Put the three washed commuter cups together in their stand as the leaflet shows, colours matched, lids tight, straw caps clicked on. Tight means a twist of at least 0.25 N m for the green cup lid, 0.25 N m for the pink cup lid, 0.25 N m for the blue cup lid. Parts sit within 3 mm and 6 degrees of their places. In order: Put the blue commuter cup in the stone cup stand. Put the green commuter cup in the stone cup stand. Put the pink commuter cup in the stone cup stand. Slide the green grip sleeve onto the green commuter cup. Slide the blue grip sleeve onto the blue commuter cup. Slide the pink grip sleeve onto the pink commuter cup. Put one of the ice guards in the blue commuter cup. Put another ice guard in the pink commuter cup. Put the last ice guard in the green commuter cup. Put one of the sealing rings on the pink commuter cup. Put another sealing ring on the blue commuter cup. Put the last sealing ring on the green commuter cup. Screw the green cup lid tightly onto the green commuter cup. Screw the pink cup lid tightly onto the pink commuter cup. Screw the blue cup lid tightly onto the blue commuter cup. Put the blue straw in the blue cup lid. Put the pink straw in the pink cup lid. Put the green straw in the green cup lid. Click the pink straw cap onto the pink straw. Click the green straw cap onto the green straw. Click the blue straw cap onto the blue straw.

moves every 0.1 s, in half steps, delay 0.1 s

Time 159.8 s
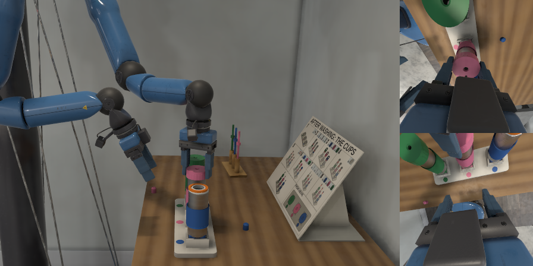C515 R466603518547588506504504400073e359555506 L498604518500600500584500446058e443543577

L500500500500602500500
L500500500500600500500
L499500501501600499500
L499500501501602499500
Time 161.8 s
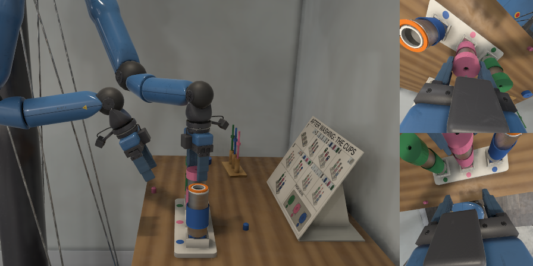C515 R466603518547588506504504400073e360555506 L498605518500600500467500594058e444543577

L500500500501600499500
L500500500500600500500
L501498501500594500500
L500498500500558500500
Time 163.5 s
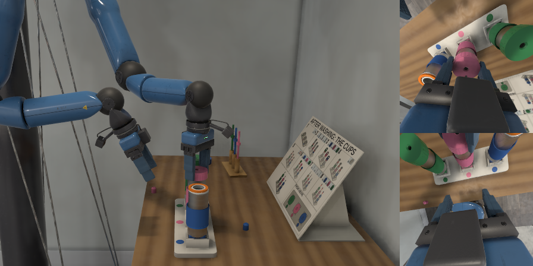C515 R466603518547588506504504400073e360555506 L498604518500600500557500582070e444543577

L500500500
L500500500500476500500
L500500500500434500500
L500500500500406500500
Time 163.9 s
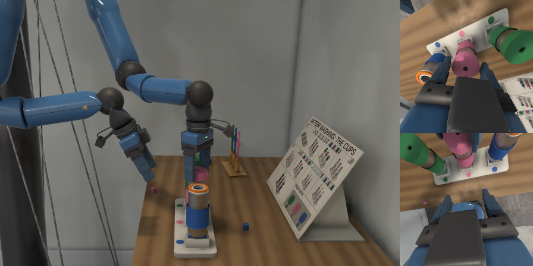C515 R466603518547588506504504400073e360555506 L498604518500600500536500593070e444543577

L500500500500398500500
L500500500500396500500
L500500500500396500500
L500498500500398500500
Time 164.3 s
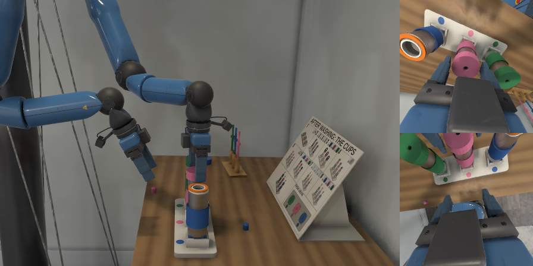C515 R466603518547588506504504400073e360555506 L498605518500600500458500591070e444543577

L500498500500398500500
L499500501500396500500
L499500501500396500500
L500500500500396500500
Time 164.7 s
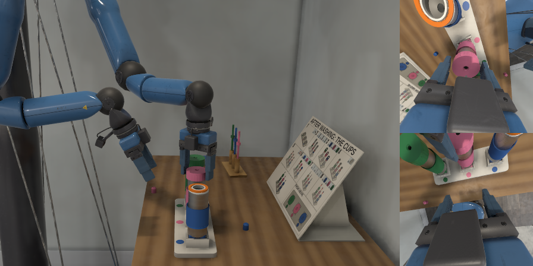C515 R466603518547588506504504400073e360555506 L498605519500600500406500534070e444543577

L500500500500396500500
L500500500500398500500
L500500500500398500500
L500498500500396500500
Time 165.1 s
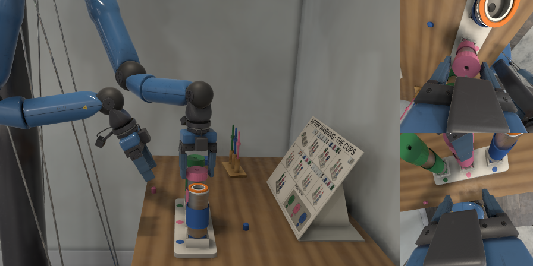C515 R466603518547588506504504400073e360555506 L498605518500600500410500456070e444543577

L500498500500396500500
L500500500500398500500
L500500500499398499500
L500498500499396499500
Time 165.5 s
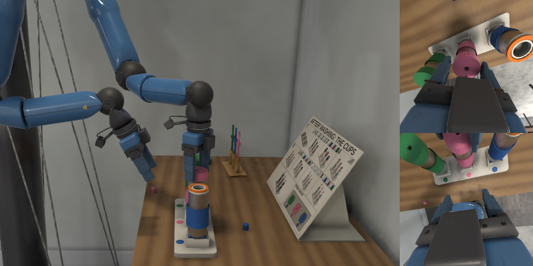C515 R466603518547588506504504400073e360555506 L498605518501600500468500405070e443543577

L497500500500396500500
L499500499500398500500
L500500500500398500500
L500498500499420501500
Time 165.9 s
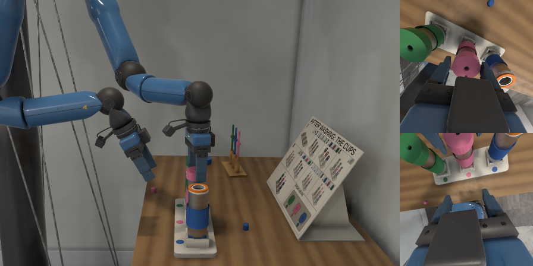C515 R466603518547588506504504400073e360555506 L498605518501600500537500407070e443543577

L500498500499462501500
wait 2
L499500501500500500478
hold
L500500500
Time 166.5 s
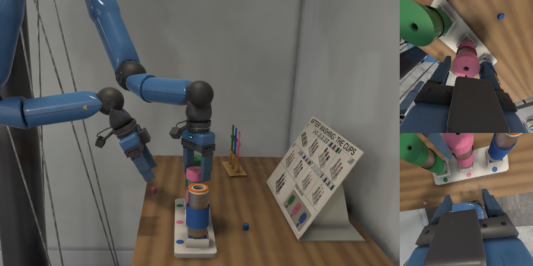C515 R466603518547588506504504400073e360555506 L498604518500600500560500420070e444543577

hold
hold
hold
hold
hold
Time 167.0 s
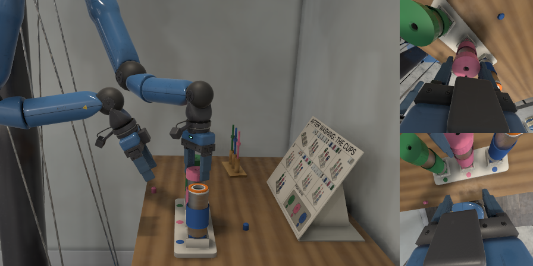C515 R466603518547588506504504400073e360555506 L498605518500600500560500420059e444543577

L500500500500524500500
L500500500500566500500
L500500500500592500500
L500500500500600500500
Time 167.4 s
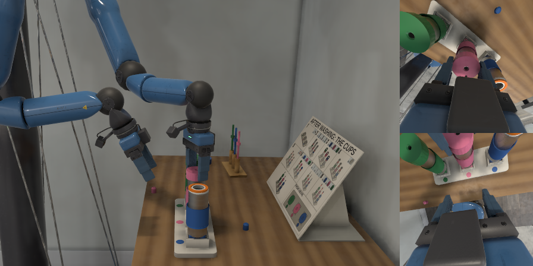C515 R466603518547588506504504400073e360555506 L498605518500600500531500405059e444543576

L500500500500600500500
L499500501500600500500
L499500501500602500500
L500500500500602500500
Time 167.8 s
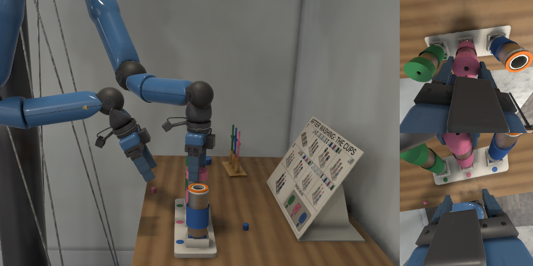C515 R466603518547588506504504400073e360555506 L498605518500600500465500407059e444543577

L500500500500590500500
L500500500500570500500
L499500501500544500500
L499500501500522500500
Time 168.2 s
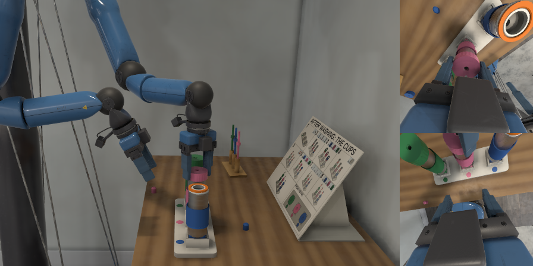C515 R466603518547588506504504400073e360555506 L498605518500600500413500451058e444543577

L500500500
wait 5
L501502499
hold
hold
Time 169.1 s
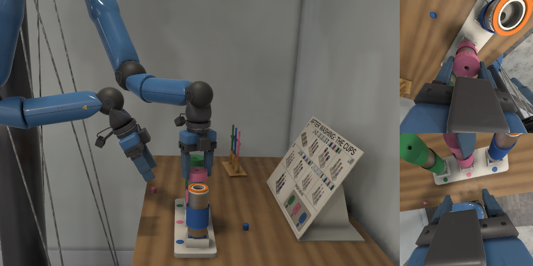C515 R466603518547588506504504400073e360555506 L498605519500600500411500455058e444543577

L501502499500504500515
hold
hold
hold
L500500500
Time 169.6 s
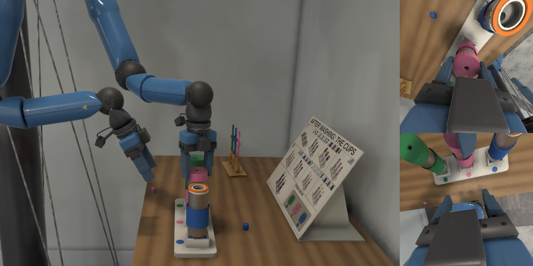C515 R466603518547588506504504400073e359555506 L498605518500600500410500455073e444543576

hold
R497490500500500503500 L499484501500500500500
R496472501499500513500 L499458501500498500500
R496458501497500520500 L497446514500488500500
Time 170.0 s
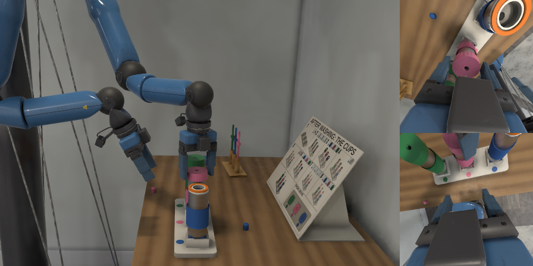C515 R466602518545589506504504400073e362556506 L498602518500600500410500456073e444543577

R494452500496500524500 L493452541500474500500
R494452500497500525500 L488470569499466501500
R494458500497500523500 L482486592499464501500
R496472501497500514500 L481496605499464501500
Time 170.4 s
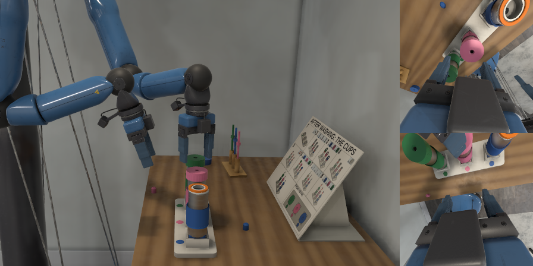C515 R465593518531595504503503400073e370558507 L497594527500600499419500442073e440547583

L479502609500466503500
R497496500500500503500 L479506609500466503500
L484510608501466501500
L485518606501466501500
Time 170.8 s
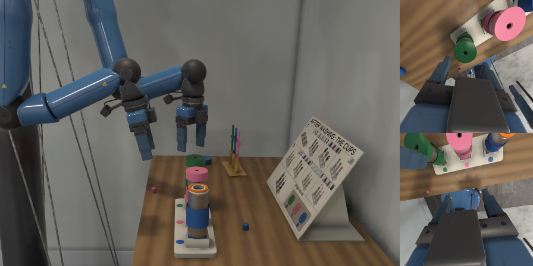C515 R464589518524597503503502400073e375559508 L492594553499600498440498420073e429556601

L488524606501468501500
L489528608501468501504
L489530605503468500500
L491530603503468500500
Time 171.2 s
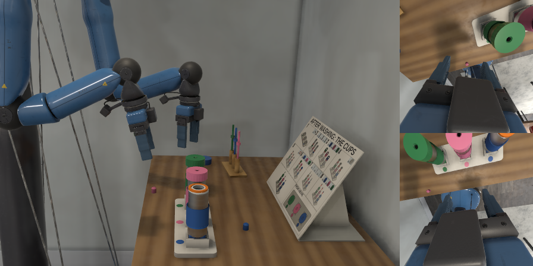C515 R464589518524597503503503400073e376559508 L490599577499600498461497408073e418559611

L491532603503468500500
L492534605503466500500
L494534603503466500500
L494534603503468500500
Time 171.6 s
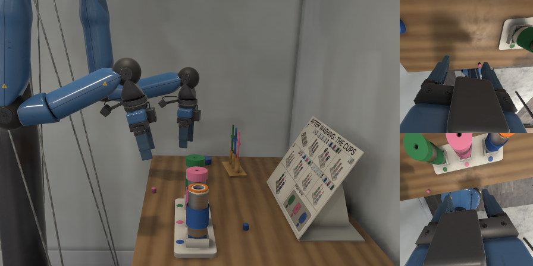C515 R464589518524597503503503400073e375559508 L488606600499600498486498401077e411560615

L494536603503468500500
L494536603501468499500
L492536605503468500500
L494534603503468500500
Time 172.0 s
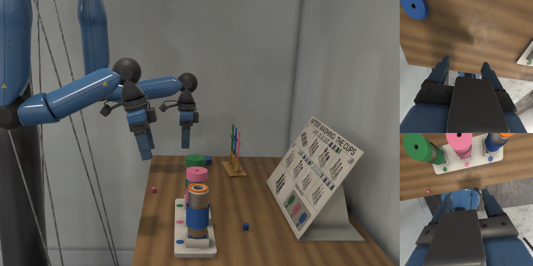C515 R464589518524597503503503400073e376559508 L487614623499600498511498401077e408560615

L494534603503468500500
L494534600503468500500
L495532596503470500500
L496526581503476500500
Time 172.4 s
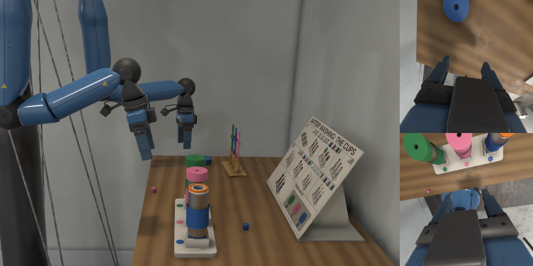C515 R464589518524597503503503400073e375559508 L485622645499600499535499406077e412560617

L496520561501482499500
L499512538501488499500
L500506517503494500500
hold
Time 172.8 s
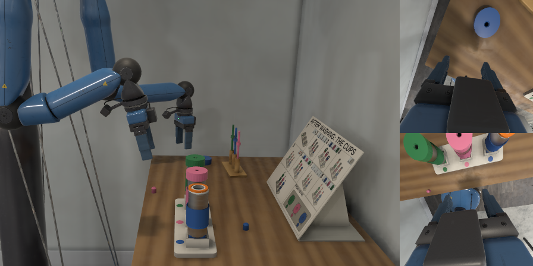C515 R464589518524597503503502400073e375559508 L485626656500600499546500411077e415559619

hold
hold
B505501500
B513503500
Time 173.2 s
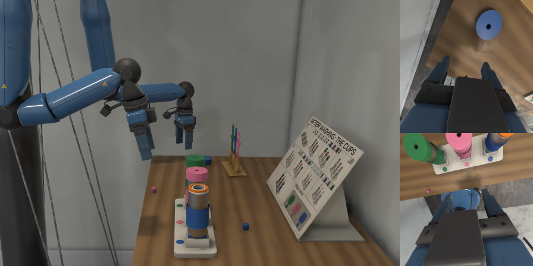C515 R464589518524597503503502400073e376559508 L485626657500600500546500411077e415559619

L503500500 B522505500
B528507500
B531507500
B530507500
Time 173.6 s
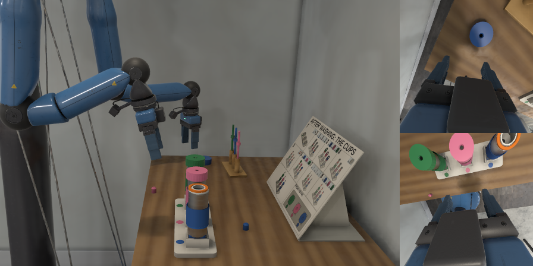C515 R475589519524597503503502400073e388559508 L495625657500600500546500411077e427559620

B526506500
B519505500
B510502500
hold
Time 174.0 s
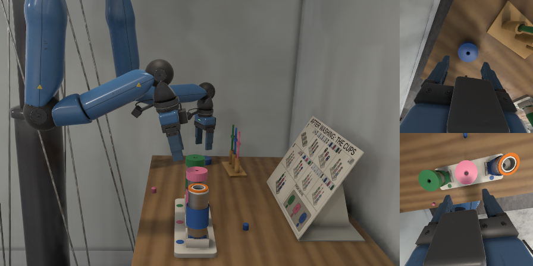C515 R487589520524597503503502400073e397559509 L507626658499600500546501411077e436559620

hold
hold
L500500500
hold
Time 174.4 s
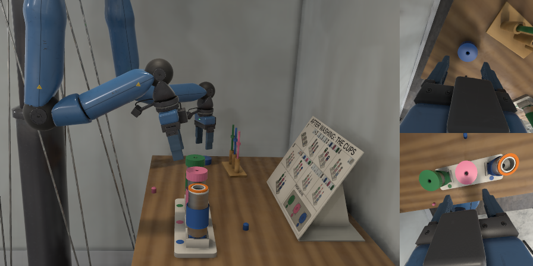C515 R485589519524597503503502400073e397559509 L506625657500600500546500411077e436559620

hold
hold
hold
hold
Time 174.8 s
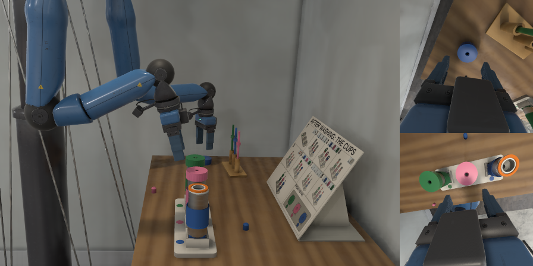C515 R486589519524597503503502400073e397559509 L507626658500600500546500411077e436559620

L501516499
L506532500
L507534499
L506530500
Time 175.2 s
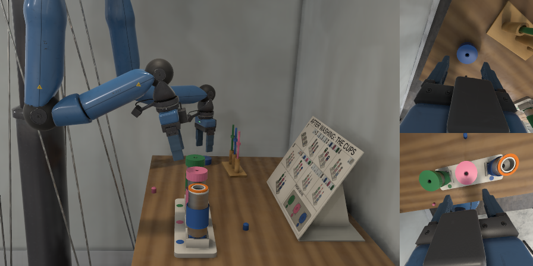C515 R486589519524597503503502400073e397559509 L507630657500600500546500411077e437559621

L501518499
hold
hold
hold
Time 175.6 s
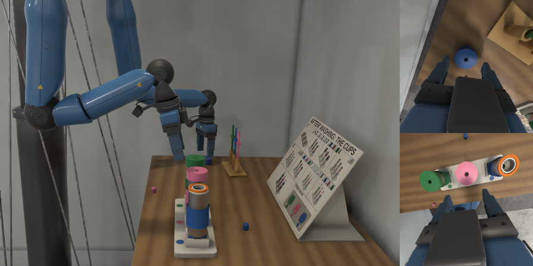C515 R486589519524597503503502400073e397559509 L508633657500600500546500411077e438559621

L499512501499500499500
L499526501
L499534501
L500536500
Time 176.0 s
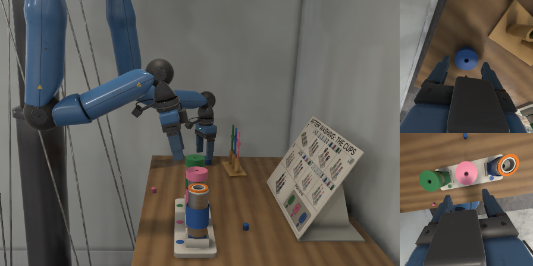C515 R486589519524597503503502400073e397559509 L507636657500600500546500411077e438559621

L500530500
L500520500
L500510500
hold
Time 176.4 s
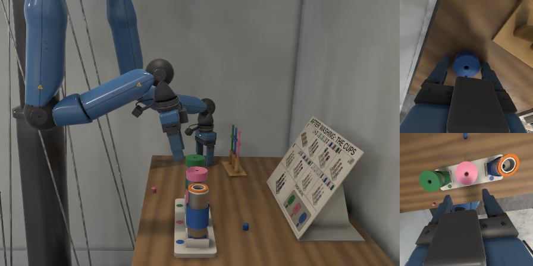C515 R486589519524597503503502400073e397559509 L507643657500600500546500411077e440559622

L500500500
L500500500500500500471
hold
hold
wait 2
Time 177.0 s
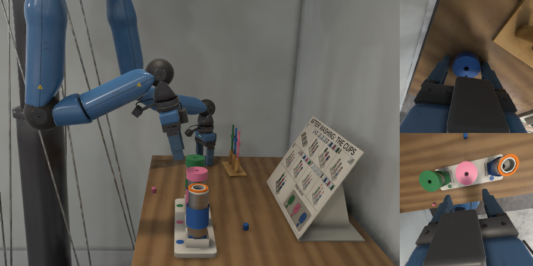C515 R486589519524597503503502400073e397559509 L507643657500600500546500411064e440559622

hold
L500498500
L500486500
L500472500
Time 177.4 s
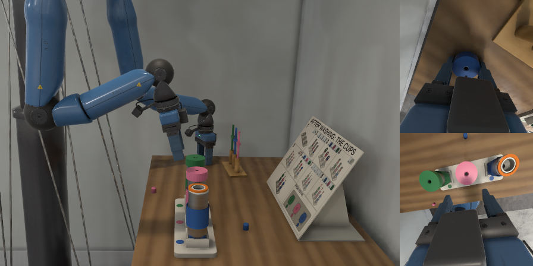C515 R486589519524597503503502400073e397559509 L507643658500600500546500411059e440559622

L499462499
L499458499
L500472500
hold
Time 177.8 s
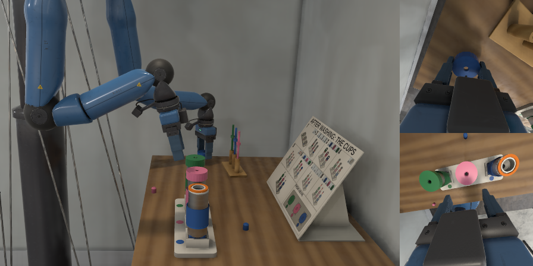C515 R486589519524597503503502400073e397559509 L507635657501600500546500411059e438559621

hold
hold
hold
hold
